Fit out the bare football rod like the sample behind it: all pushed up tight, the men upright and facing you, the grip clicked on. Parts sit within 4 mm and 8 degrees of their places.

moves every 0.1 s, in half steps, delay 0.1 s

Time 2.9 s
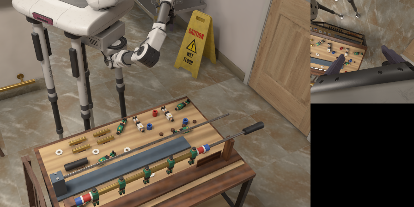C544 R521757648501600500552500585110e498736569

hold
B504502494
B513506480
B525512461
B534516448
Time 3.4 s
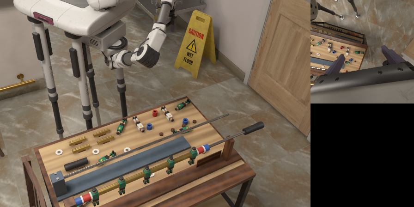C544 R525756642501600499556500583110e498736564

B537517446
B531514454
B519509471
hold
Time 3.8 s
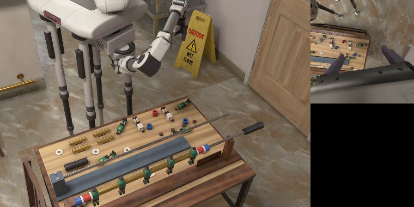C544 R535757624500600500567500575110e498736551

hold
hold
hold
hold
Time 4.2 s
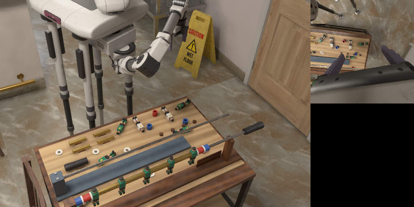C544 R535757624501600499566500575110e498736551

hold
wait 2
R499498504502500500500
R498496512504500499500e510506500
R496492522509500497500e518512501
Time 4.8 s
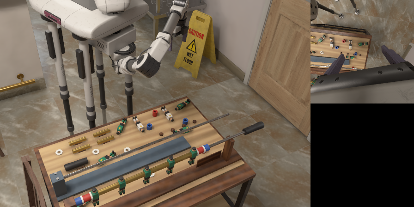C544 R535756625501600500567499575110e499736551

R495488530514498498500e524516502
R490482537518498499500e530520503
R486476544522498500500e540526505
R481472551526498501500e547532508
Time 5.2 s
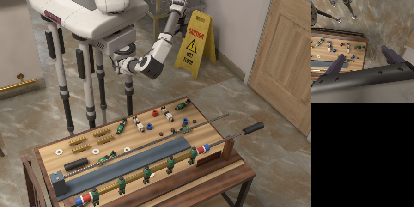C544 R533754631502599510566491575110e505740551

R476466555530498501500e553536511
R470460556533498506500e560542517
R464454557537496510500e567548522
R456448555540494515500e570554527
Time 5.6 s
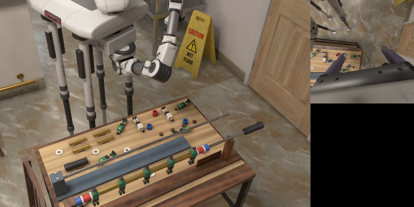C544 R528746642499595532565476572110e517749555

R451442548543494520500e573558535
R446436539544494526500e578566544
R442432528543492534500e580570555
R442430516541488542500e578572564
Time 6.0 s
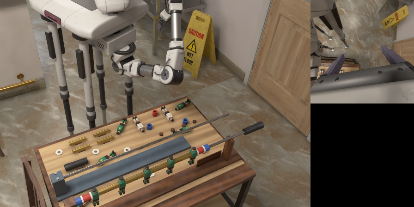C544 R517734651484580558567465566110e532761563

R445428501540484548500e574578574
R452428485537480555500e570580585
R459432468530476560500e565586595
R465440455524470561500e557582605
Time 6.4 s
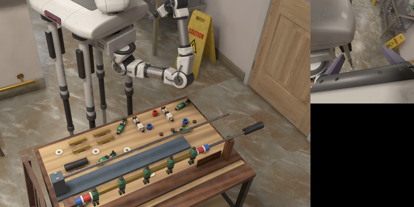C544 R506719650454551572570471565110e546777580

R470452440518462558500
R472468426512452549500e537570622
R470490414506444536500e532564640
R468518405503438519500e523552648
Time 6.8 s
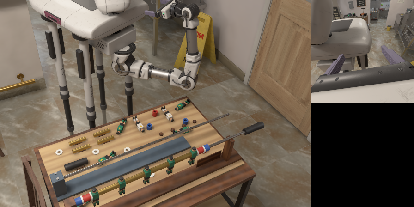C544 R500710636421520558557488581110e554791603

R468540393504434501500e509538625
R472558379508432487500e501522624
R486572372509432481500e493510623
R504580363510436479500e487502620
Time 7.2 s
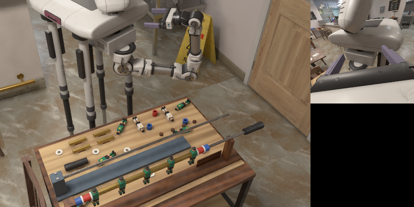C544 R495720614403518519516486598110e554798628

R525576358507444483500e483490609
R538574363500452488500e482482590
R549572372495460491500e480480582
R557576382491464492500e479478572
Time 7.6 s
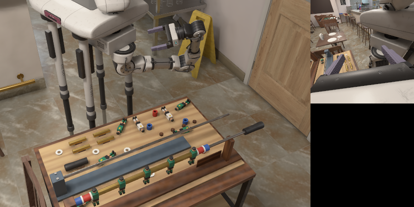C544 R501735586405527484479483596110e551796647

R563582393492468490500e481476560
R569592408492470488500e480480557
R574598426492472486500e478478555
R575602442495474485500e477480553
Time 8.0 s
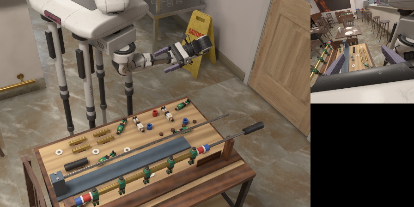C544 R514752566412530462458491590110e547792658

R572604458497476483500e478482547
R568604471497478481500e479484541
R564602485499482482500e479486537
R558592494501484484500e480484535
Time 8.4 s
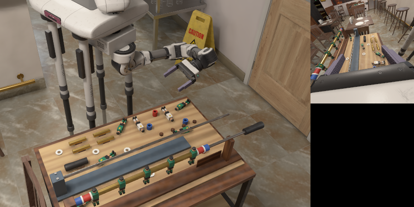C544 R529774558423537448444500583110e543789666

R551584501501486484500e480488531
R543576508500490486500e483492526
R537564509502492488500e486490520
R529556509502494490500e489492516
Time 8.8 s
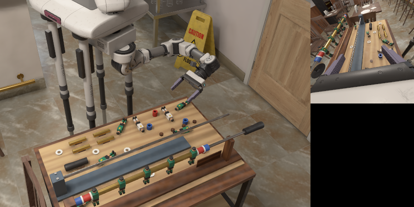C544 R539790559431544442438505578110e539788672

R523540508501496492500e492490513
R515526509501496494500
R507512505
hold
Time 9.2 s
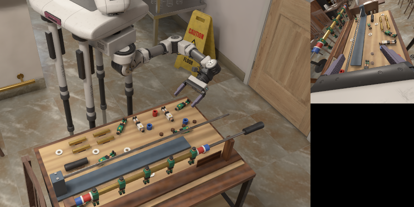C544 R543798561436548441436508576110e538787674

hold
hold
R505522507504498499460
R513550519509492495460
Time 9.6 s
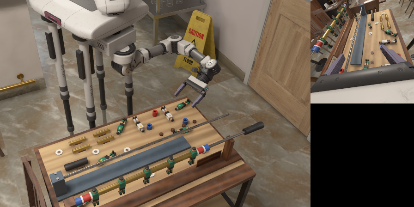C544 R543800561436549441435507576110e537787674

R523586528520480491460
R529608533529470487500e466482541
R527622531533464484500e467472537
R524620525531464485460e472474530
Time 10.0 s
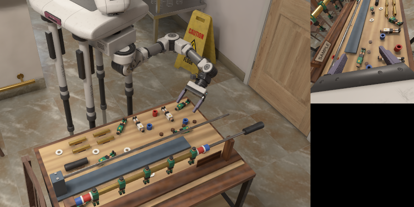C544 R548820567452564440423501564082e532785681

R514598515520474489460e483486517
R507568507509488494500
R502534502
R500512500
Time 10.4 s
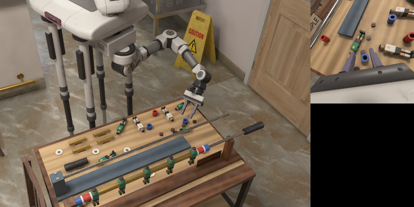C544 R550835570462571441416500554042e529785683

R500502500500500500500
hold
R500502500
R498520500
R498542502
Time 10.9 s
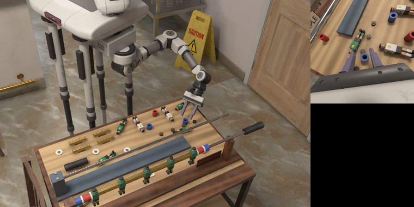C544 R550836570462571441416500554042e529785683

R498552502e500516500
R500544502500500498460e500514498
R500528502500500498460e500508498
R500514500500498500460
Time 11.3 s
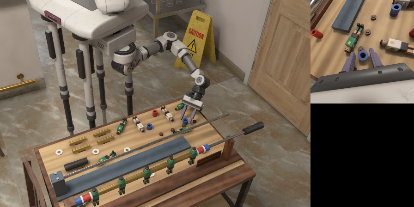C544 R550845570462571441416500554042e529789683

hold
R500500500500500500469
hold
hold
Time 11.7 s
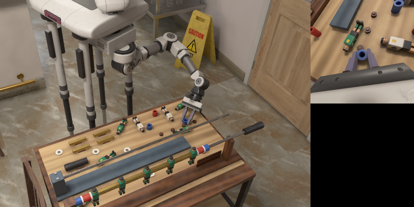C544 R550846570462571441416500554028e529789683

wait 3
R500476500
R502452500502498502500
R510426500506486513500
R520416500510472526500
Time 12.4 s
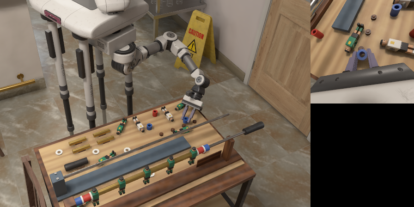C544 R550839570462571441415499553028e529784684

R534428502516458537500
R548452502518452546500
R557470502518450550500
R562482503518450550500
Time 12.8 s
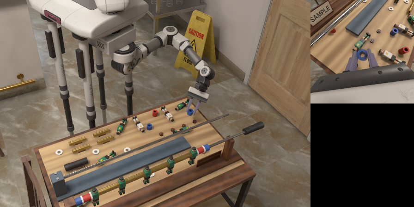C544 R558827570462568438408470524028e531776681

R562488503520450550500
R562490503519452552500
R562492503519452552500e519476471
R562492505521454552500
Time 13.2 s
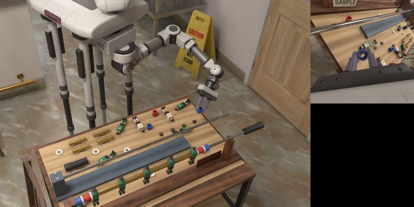C544 R571824571461563433423438487028e535772676

R562492503521454552500
R562490503521456554500
R562492505519456554500
R562490505521458556500
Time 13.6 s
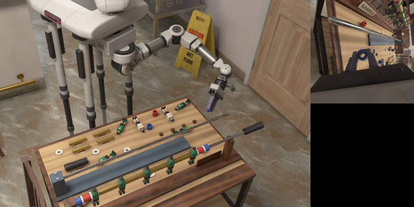C544 R584822572460558429460419457028e539769669

R562488505521458556500
R562486503521460556500
R568482506519462554500
R572480507518466550500
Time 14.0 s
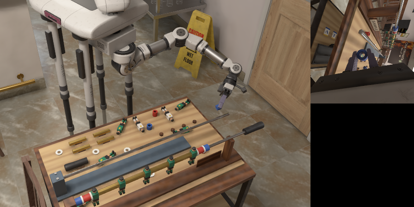C544 R596819572460553425507421440028e545769660

R566480505513478533500
R550484503507488517500
R528488503
R510496502
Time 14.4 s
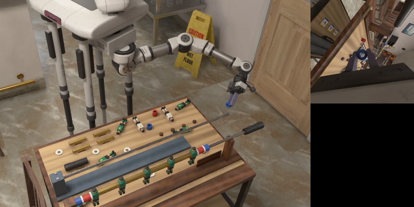C544 R609815573460550424532430437028e549771651

hold
hold
R505520483
R508538465
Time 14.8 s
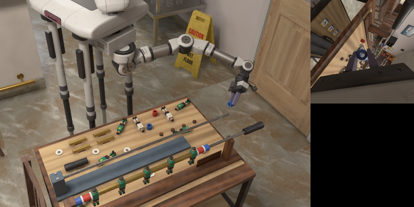C544 R609815573460550423532430437028e550772650

R506546456e512520468
R501536462
R498520477
hold
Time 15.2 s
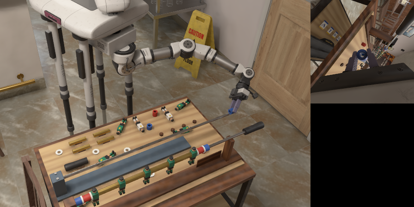C544 R610823565460550424532429437028e552775644

hold
hold
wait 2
R498500500
R496498497
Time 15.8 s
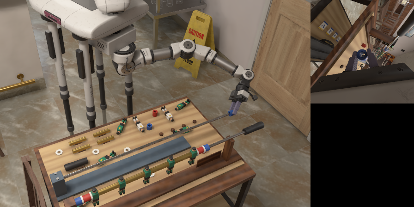C544 R610823565460550423532429437028e552775645

R494498497500498498500
R492500497
R490500496500500500500
R491500494
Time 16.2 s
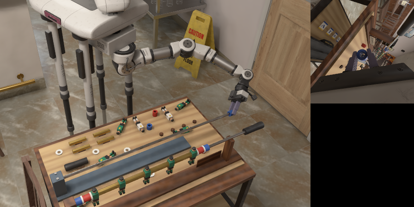C544 R609823565461551423532429437028e551774646

R491500494
R491500494
R492500497
hold
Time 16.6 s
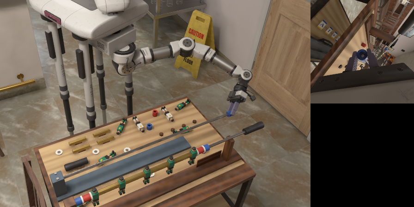C544 R607823563461551423532429437028e551773647

hold
hold
R483500491
R469500482
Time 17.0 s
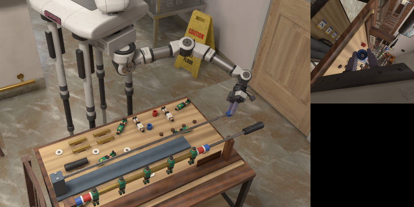C544 R606823563461551423532429437028e550773648

R465500482
R472500485500500500515
R483500491
R491500494
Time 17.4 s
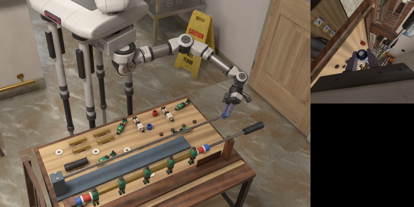C544 R600823560461551423532429437028e549771651

hold
hold
hold
hold
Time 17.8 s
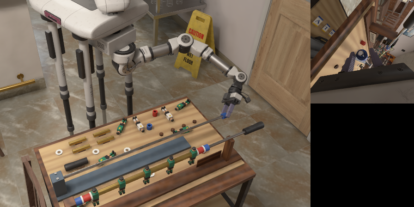C544 R599824560461551423532429437043e549771652

hold
hold
R499484518
R494466535500500500503
R483444550499502496500
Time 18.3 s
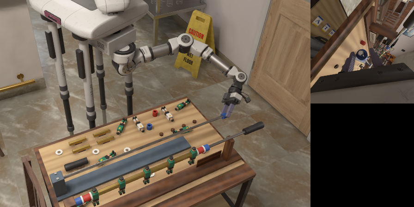C544 R599822562461551423532429437043e547769654

R467436549495506491500
R438436528491514480500
R411444499487522471500e454448553
R394458467483532458500
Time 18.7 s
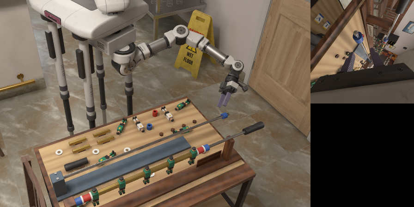C544 R590810569461551424521424438046e539759665

R391472448480540450500
R394484435481546446500
R399492429481550448500
R403496426480552450500e514498478
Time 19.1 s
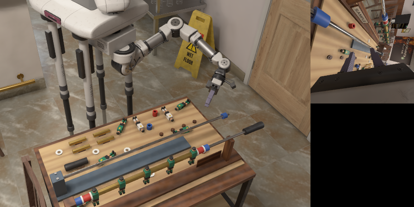C544 R568805558458556429477417449046e536756668

R406500423480554450500
R409502419480554452500
R409506415478556453500
R414510414475556457500
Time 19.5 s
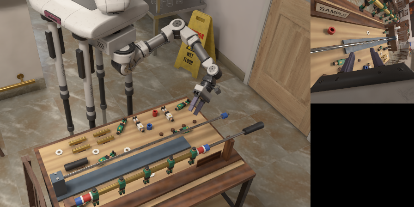C544 R549805542452562438435428478046e542757659

R416512412475558459500e540516424
R418516413474558461500
R420518411474558461500
R422522409472558465500
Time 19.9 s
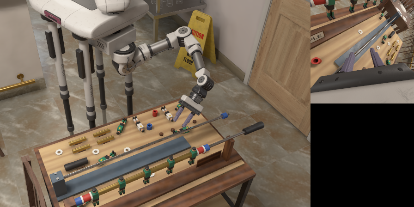C544 R532808525447566447416450521046e550761642

R425524408471560467500
R427530408471562469500
R431536407471560470500
R433548405472556475500e503546377
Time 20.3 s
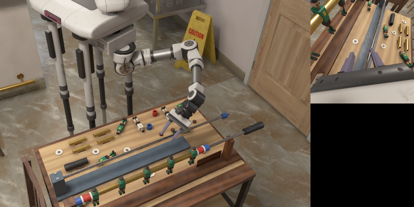C544 R517813506442570458427477564046e554769618

R437558406473552479500e493548377
R445574417480540484500
R458584436485526491500
R478576462493512495500
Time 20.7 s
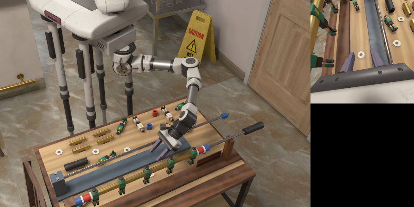C544 R505826488439572467451498587046e552780596

R493558484
R499530496
R500512500
hold
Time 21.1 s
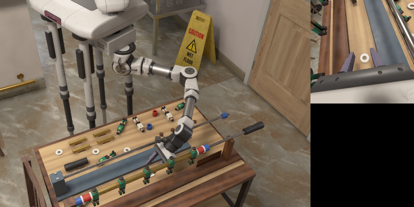C544 R503836485438572467454501589046e552784593

R502500502500500500500
hold
R500502500
R500522500
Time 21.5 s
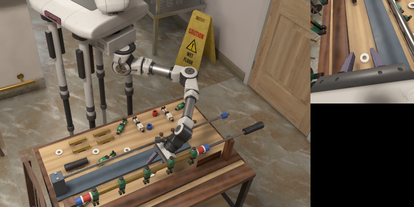C544 R503836485438572467454501589046e552785593

R502542500
R502550500
R500542500500500500460
R500528500498500500460
